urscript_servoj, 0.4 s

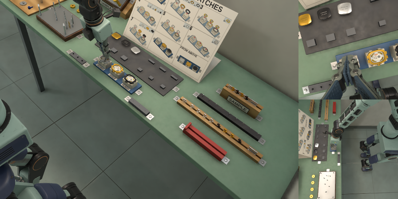R joints -18 31 -10 118 7 17 4, 522 71 888, 26 0 -97, 0 -100 1, 0. Torso joints 371. Base. Camera -3 -536 1616, 51 36 -78, 67 -73 11
servoj([-0.3111, 0.5416, -0.1663, 2.0537, 0.1183, 0.2960, 0.0677])
rq_move(255)
set_torso([0.371])
set_base([0.000, 0.000, 0.0000])

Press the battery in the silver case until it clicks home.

servoj([-0.2899, 0.5575, -0.1456, 2.0573, 0.1290, 0.2734, 0.0548])
